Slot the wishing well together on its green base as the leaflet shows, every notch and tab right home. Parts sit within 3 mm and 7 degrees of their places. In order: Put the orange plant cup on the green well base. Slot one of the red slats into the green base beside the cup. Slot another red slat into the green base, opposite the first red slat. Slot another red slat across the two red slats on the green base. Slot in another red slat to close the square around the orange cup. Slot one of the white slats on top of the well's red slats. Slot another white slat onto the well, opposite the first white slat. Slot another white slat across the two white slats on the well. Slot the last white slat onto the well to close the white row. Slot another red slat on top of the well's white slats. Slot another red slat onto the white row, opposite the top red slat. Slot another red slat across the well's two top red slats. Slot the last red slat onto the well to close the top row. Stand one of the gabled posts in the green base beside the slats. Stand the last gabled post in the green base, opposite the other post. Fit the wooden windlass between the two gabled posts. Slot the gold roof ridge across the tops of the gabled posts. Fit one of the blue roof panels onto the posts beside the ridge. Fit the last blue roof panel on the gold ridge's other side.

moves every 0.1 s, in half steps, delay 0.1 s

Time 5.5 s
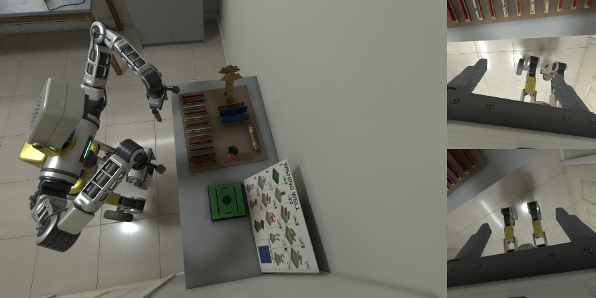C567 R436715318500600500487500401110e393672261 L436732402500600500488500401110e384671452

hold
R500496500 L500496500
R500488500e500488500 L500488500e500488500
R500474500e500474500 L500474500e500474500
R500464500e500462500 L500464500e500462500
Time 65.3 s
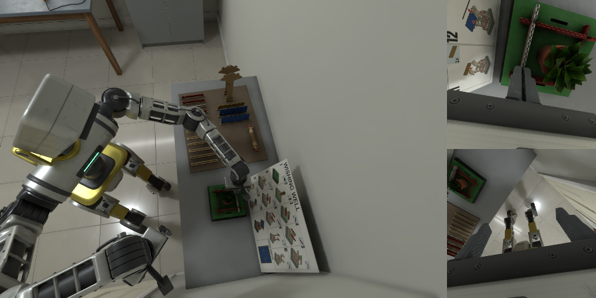C567 R460672249500600500450500414110e395634223 L525764313502599485401500486003e476706375

hold
L500502500500500500510
hold
hold
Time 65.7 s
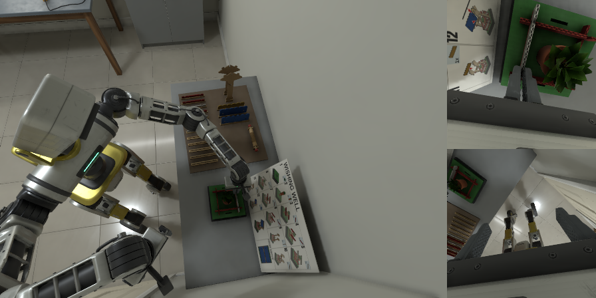C567 R460672248500600500450500414110e395634223 L525764313502599484401500486013e476707376

hold
L500484500
L500456500
L495428507500496500500
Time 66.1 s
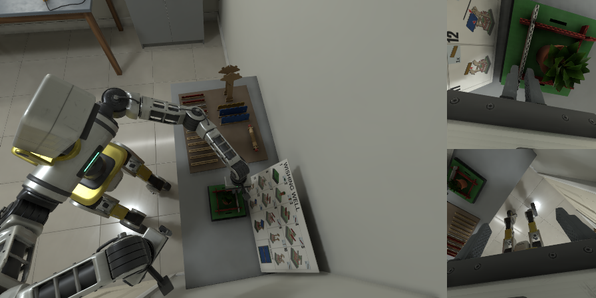C567 R460672248500600500450500414110e395634223 L525762313502599484401500486013e476706376

L486412520500488500500
L476428541501478502500
L464462558501468502500
L454494570501462502500
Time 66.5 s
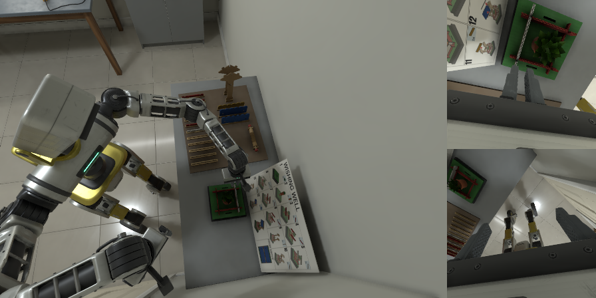C567 R460672248500600500450500414110e395634223 L521747319504599485403500474013e477702383

L453504572500460500500e474502587
L453508572500460500500
L453510572501460502500
L453510572501462502500
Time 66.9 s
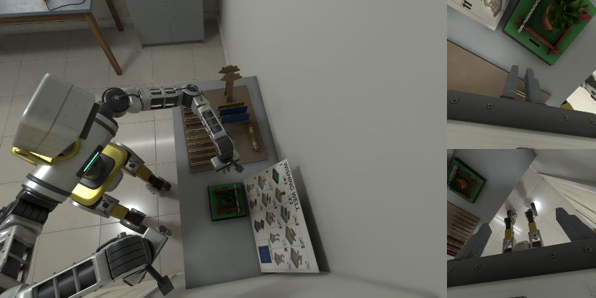C567 R460672248500600500450500414110e395634223 L511747334509599487415500447013e472702402

L455508571501462502500
L453508572500460500500
L453506572500460500500
L453506572501460502500
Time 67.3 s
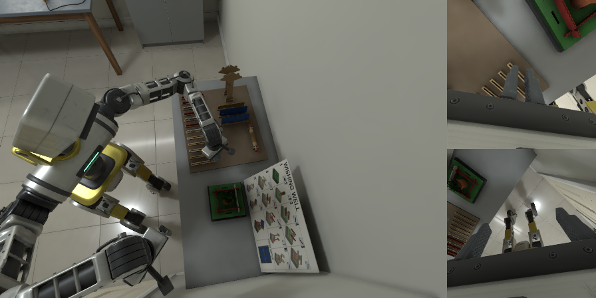C567 R460672248500600500450500414110e395634223 L501749350512599490434500425013e463700418

L455508571499460503500
L453508572498462501500
L453508572500462500500
L453506572500460500500
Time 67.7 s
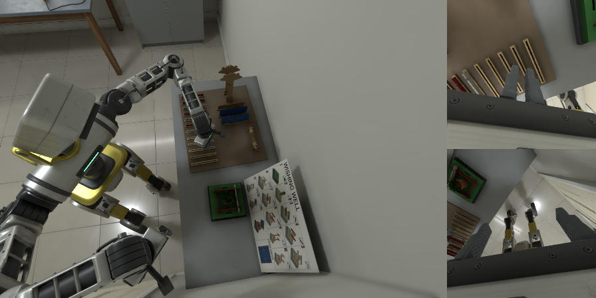C567 R460672248500600500450500414110e395634223 L491750365514599493459500409013e452691432

L454506574501460502500
L454506574501462502500
L453508572500462500500
L453510572500460500500e444430517
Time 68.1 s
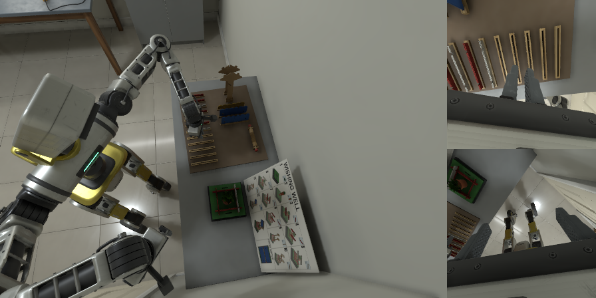C567 R460672248500600500450500414110e395634223 L481752381515599498487500401013e440676440

L453512572500460500500
L459530565500464500500
L464562553501472502500
L477578536501482502500
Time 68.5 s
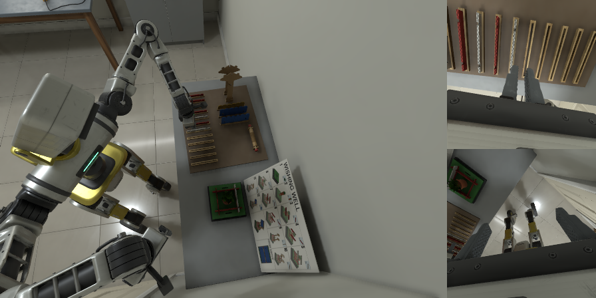C567 R460672248500600500450500414110e395634223 L471757395516599502515500401013e429662443

L489570514
L497546504
L500520500
hold
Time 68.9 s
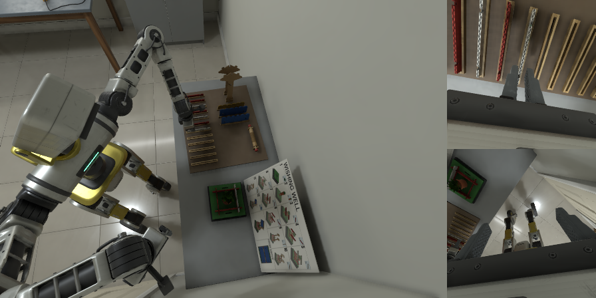C567 R460672248500600500450500414110e395634223 L469770398515599503520500402013e433667442

hold
L500520500
L500538500
L500532500500498500500
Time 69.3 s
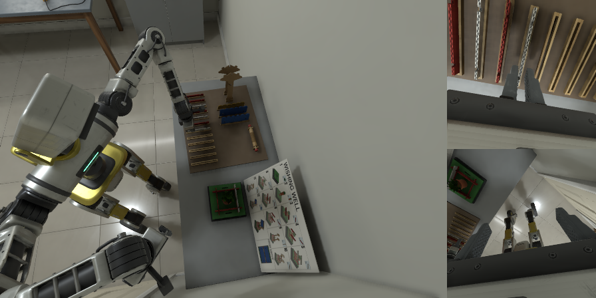C567 R460672248500600500450500414110e395634223 L469773398515599503520500402013e434668442

hold
hold
hold
L500500500500500500487
hold
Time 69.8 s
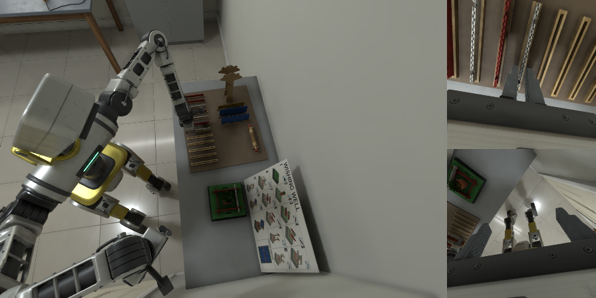C567 R460672248500600500450500414110e395634223 L469775398515599503521500402013e435671442

hold
hold
L500494500
L501470497500502500500
L504444494500504500500
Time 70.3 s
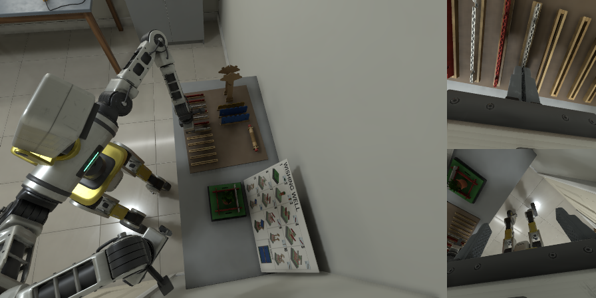C567 R460672248500600500450500414110e395634223 L469775398515599503521500402003e435671442

L511430472500514500500
L518430451500526500500
L524446437500534500500
L527466429500538500500
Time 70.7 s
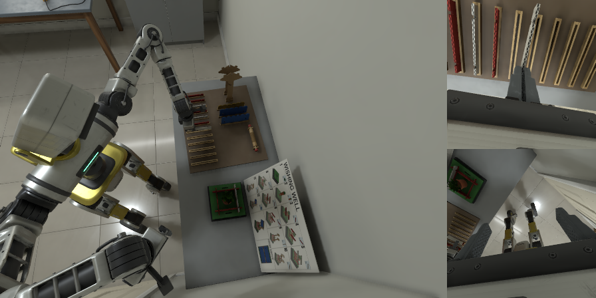C567 R460672248500600500450500414110e395634223 L471761393516599502510500401003e432666442

L530478425500538500500
L530480425500538500500
L528480426500540500500
L528480426500540500500
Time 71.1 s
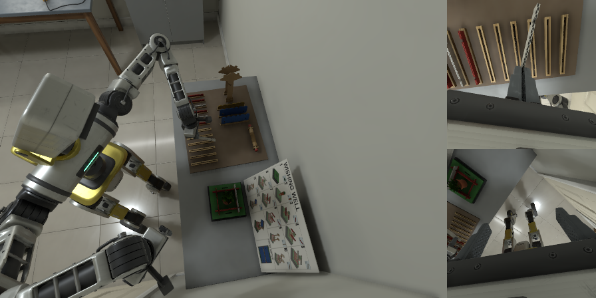C567 R460672248500600500450500414110e395634223 L477755377515599497482500402003e440677440

L527480424500538500500
L528480426499538498500
L528480426499538498500
L528480426500538500500
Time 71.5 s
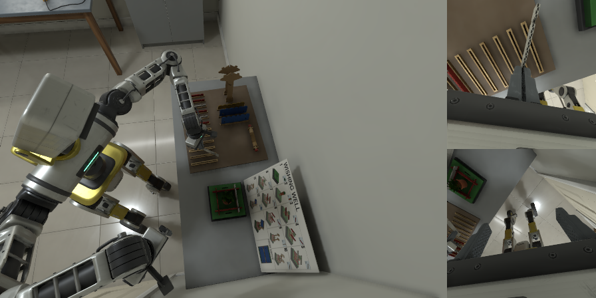C567 R460672248500600500450500414110e395634223 L483751361514599493454500411003e451690433

L526480427500538500500
L526480427500538500500
L526480427500540500500e548520434
L528480426499540498500e545512433
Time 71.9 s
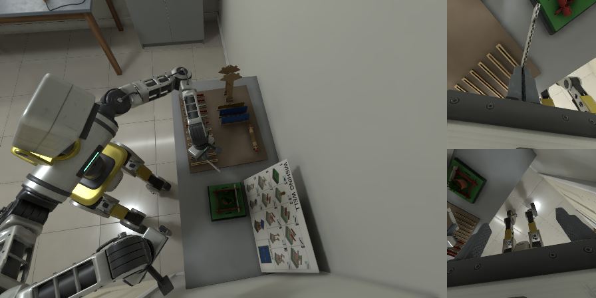C567 R460672248500600499450500414110e395634223 L489746345511599489431500428003e461700420

L526480427499538498500
L526480427500538500500
L526480427500538500500
L526480427499538498500
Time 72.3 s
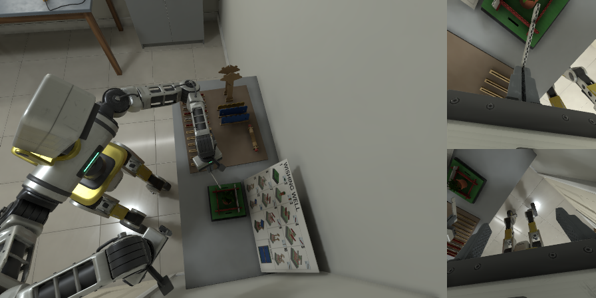C567 R460672248500600500450500414110e395634223 L495742330508599487413500451003e471702405

L526486427499538498500
L526498431500538500500
L521528447500528500500
L512556465499518498500
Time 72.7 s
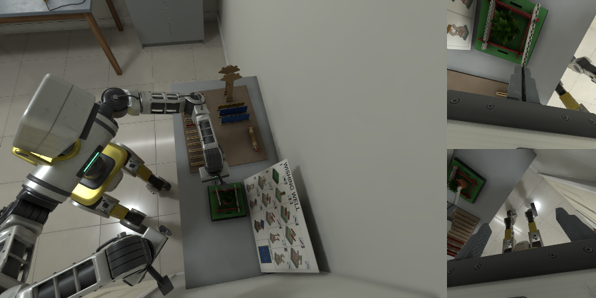C567 R460672248500600499450500414110e395634223 L501739314503599485403500478003e476701389

L505572484
L503572496
L501564502500500500500
L498552501
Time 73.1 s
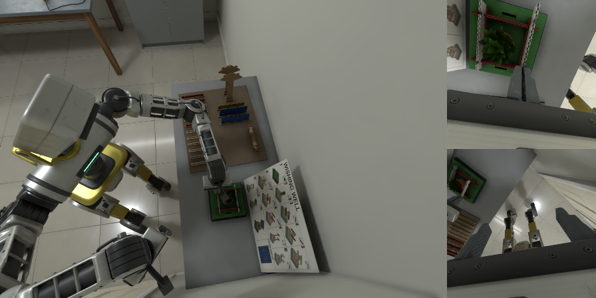C567 R460672248500600500450500414110e395634223 L502753309503599485401500486003e475707385

L498530501
L500512500
hold
hold
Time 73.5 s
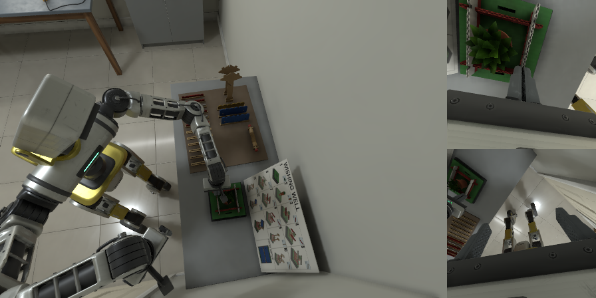C567 R460672248500600500450500414110e395634223 L502760310503599485401500486003e474710385

hold
L500502500
L500508500499500503500
L500512500
L500512500
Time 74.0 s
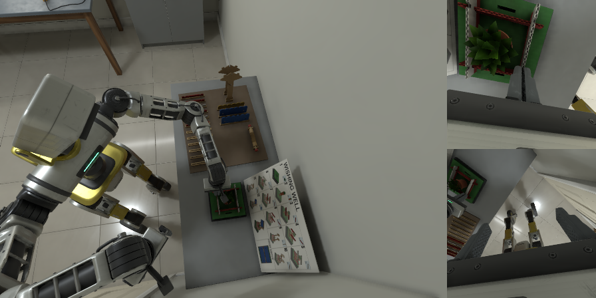C567 R460672248500600500450500414110e395634223 L502761310501599485401499486003e474710384

L500512500
L500512500
L500512500
L500508500
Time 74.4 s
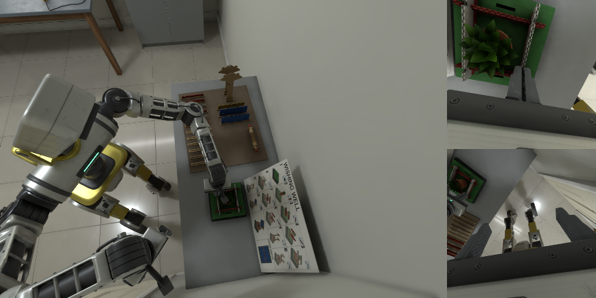C567 R460672248500600500450500414110e395634223 L502764309501599485401499486003e473711384

L500504500
hold
hold
L500502500500500500510
hold
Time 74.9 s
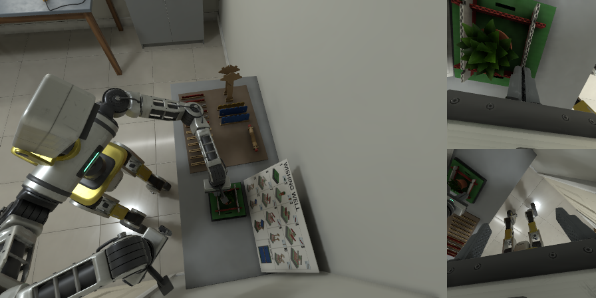C567 R460672248500600500450500414110e395634223 L502764309501599485401499486005e473711384

hold
hold
L499484503
L498456505
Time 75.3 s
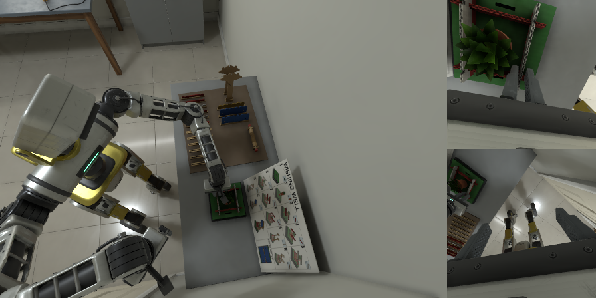C567 R460672248500600500450500414110e395634223 L502765309501599485401499486013e473711384

L493440521500490500500
L481446552500476500500e499474556
L475464577500466500500
L472488588500462500500
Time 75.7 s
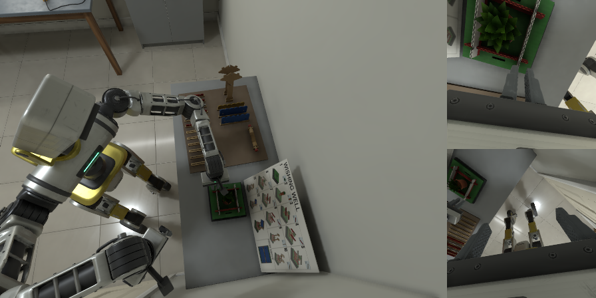C567 R460672248500600500450500414110e395634223 L500753317504599485403500474013e474707391

L469504591501460502500
L469508591501460502500
L469508591500462500500
L469508591500462500500
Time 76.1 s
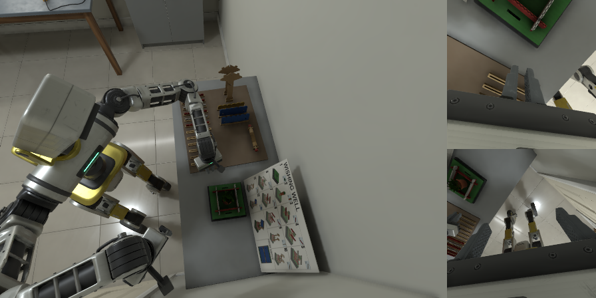C567 R460672248500600500450500414110e395634223 L493754336508599487415500447013e467705410

L469508591501460502500
L470508588501460502500
L468508589500460500500
L469506591500462500500
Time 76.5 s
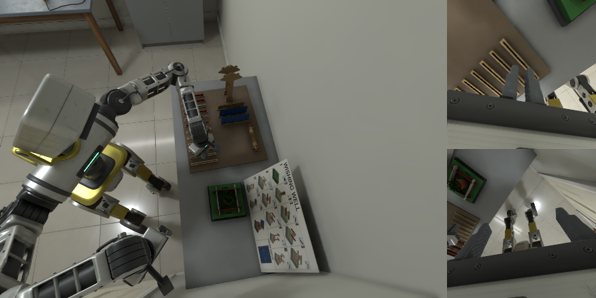C567 R460672248500600500450500414110e395634223 L486755356511599489434500425013e456697427

L469506591500462500500
L469506591501460502500
L469506591501460502500
L469508591500462500500
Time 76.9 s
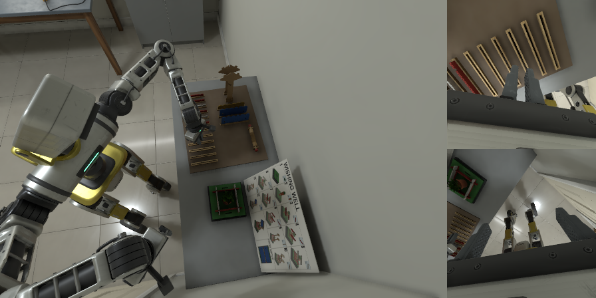C567 R460672248500600500450500414110e395634223 L480756375514599493459500409013e443681439

L469508591500462500500
L469506591500460500500
L468506589500460500500e446436504
L466508590500460500500
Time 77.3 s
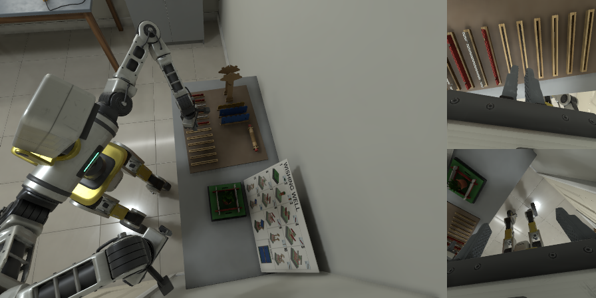C567 R460672248500600500450500414110e395634223 L473758395516599498487500401013e431662442

L469516591500462500500
L470530588503464501500
L475544568503470501500
L485552538500482500500
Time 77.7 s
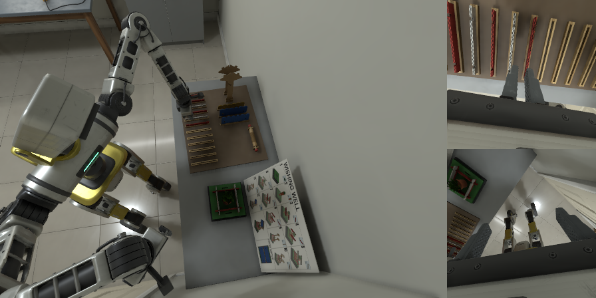C567 R460672248500600500450500414110e395634223 L466763414516599503515500401013e422653442

L494542514
L497520504
hold
hold
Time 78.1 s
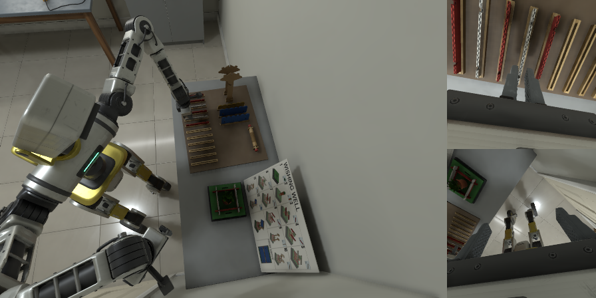C567 R460672248500600500450500414110e395634223 L465770417516599503520500402013e425657443

L502500499
L502512499
L502532499
L502534499
L501520502
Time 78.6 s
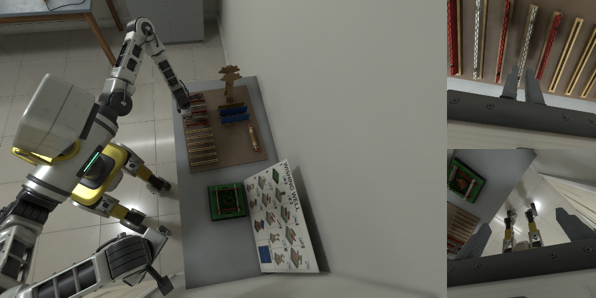C567 R460672248500600500450500414110e395634223 L465773417516599503520500402013e426659443

L500504500
hold
hold
L501500502501500502487
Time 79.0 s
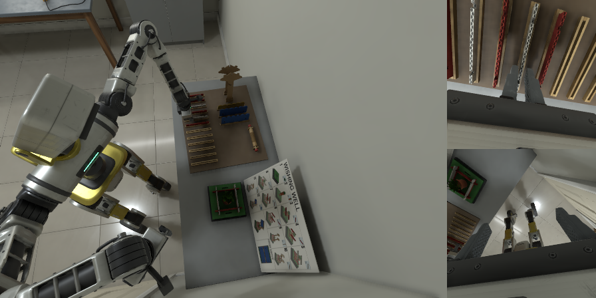C567 R460672248500600500450500414110e395634223 L465775417516599503520500402013e427661443

hold
L499500498500500500500
hold
L501484497
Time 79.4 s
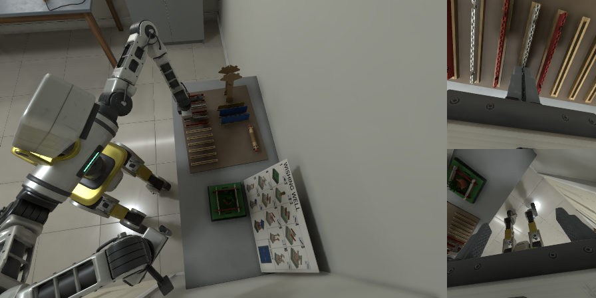C567 R460672248500600500450500414110e395634223 L465775417515599503520500402003e428661443

L501456497
L506434481
L515426454
L525436425
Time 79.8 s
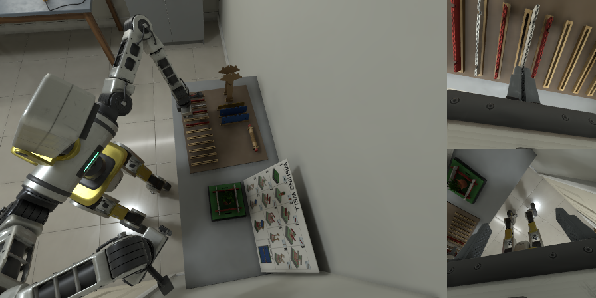C567 R460672248500600500450500414110e395634223 L466765414515599503520500402003e424656442

L534458405
L535474396500502500500
L536478393
L538476392
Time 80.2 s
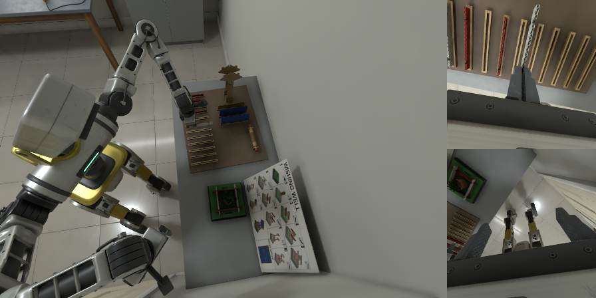C567 R460672248500600500450500414110e395634223 L473756394515599504519501402003e429661443

L538476392
L537478395500502500500
L537478395
L536476393e584588425
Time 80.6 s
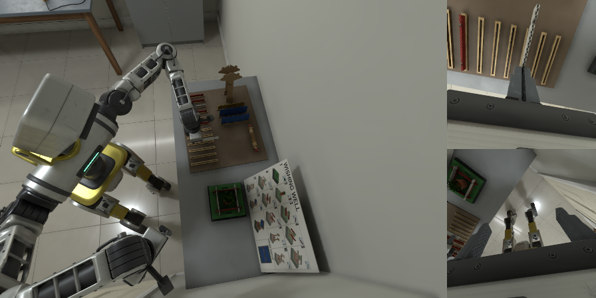C567 R460672248500600499450500414110e395634223 L481751371515599503518500402003e445683437

L536476393500502500500
L536476393
L536478393
L536478393499502498500
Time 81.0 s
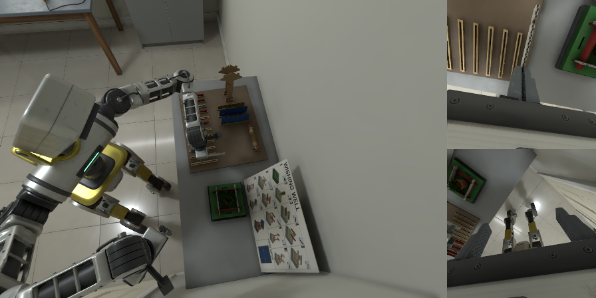C567 R460672248500600499450500414110e395634223 L489746348515599503517501402003e462700419

L535478394
L535476394e547488397
L536476393500502500500e543472396
L539476394
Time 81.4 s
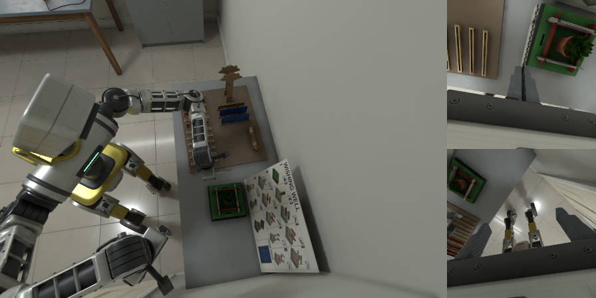C567 R460672248500600499450500414110e395634223 L497741325515599503516501401003e474703395

L536478393
L535480396499502498500
L535486398
L529510414497502499500
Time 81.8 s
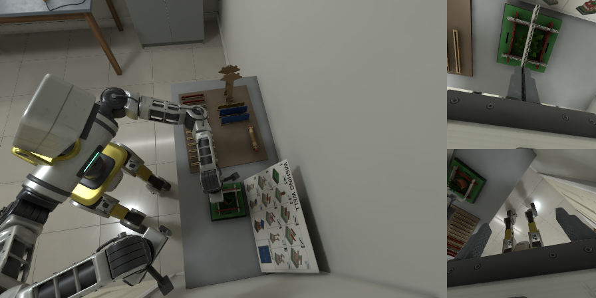C567 R460672248500600499450500414110e395634223 L505736302515599504515502401003e479698371

L521542443
L513566471
L505576491
L500574500
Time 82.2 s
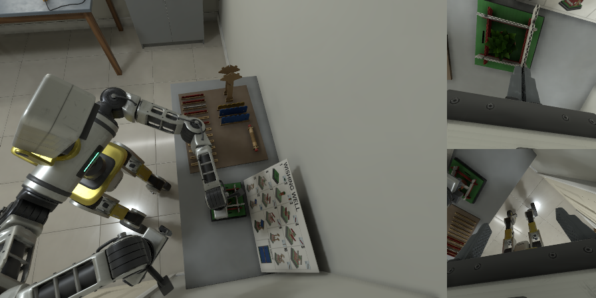C567 R460672248500600500450500414110e395634223 L509745291515599503515501401003e477699358

L500564500
L500544500
L500522500
hold
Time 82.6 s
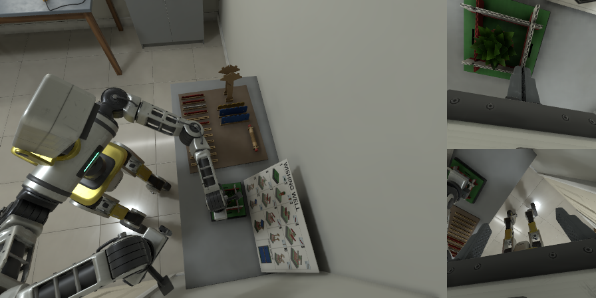C567 R460672248500600500450500414110e395634223 L509757291515599503515500401003e475705358

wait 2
L500502500
L502506499497500499500
L502510499
L501510502
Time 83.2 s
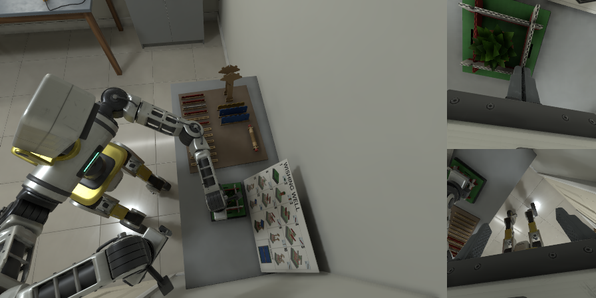C567 R460672248500600500450500414110e395634223 L509758291515599502515500401003e475706358

L500512500
L500512500
L500512500e502498499
L500510500
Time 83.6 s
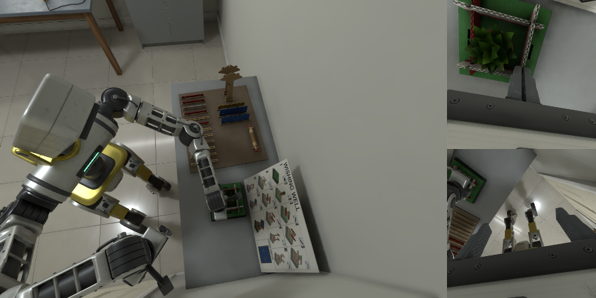C567 R460672248500600500450500414110e395634223 L509760292516599501515499401003e474707358

hold
hold
L500504500
hold
L500504500500500500510
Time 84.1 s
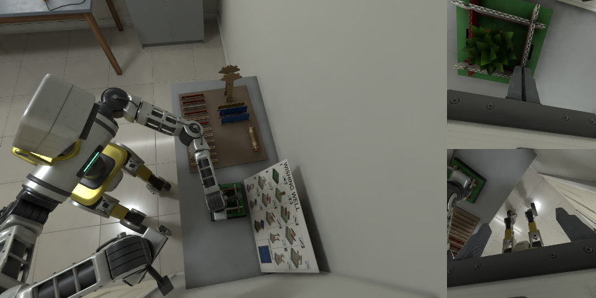C567 R460672248500600500450500414110e395634223 L509761291516599501515499401003e475706358

hold
hold
hold
L500494500
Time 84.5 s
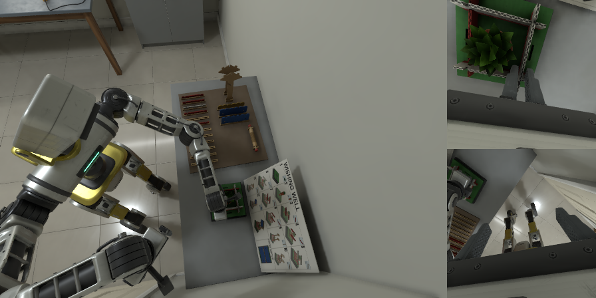C567 R460672248500600500450500414110e395634223 L509762292516599501515499401013e474707358

L500468500
L501438502
L498414505
L494408519
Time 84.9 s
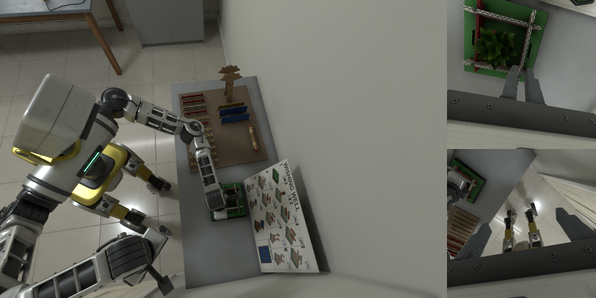C567 R460672248500600500450500414110e395634223 L509753292516599501515499401013e476704359

L483442555
L471486590e507506595
L465514609e498514613
L464520612501498502500
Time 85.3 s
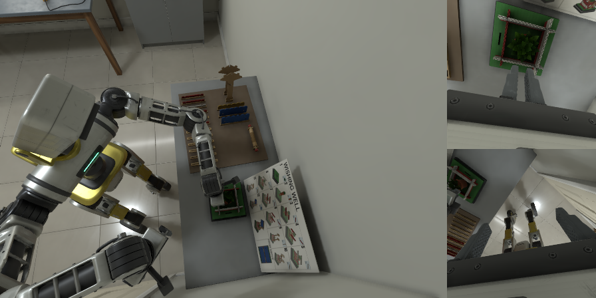C567 R460672248500600500450500414110e395634223 L504743305516599501514498401013e478701370

L463522610
L463520610
L463520610503498501500
L465520611
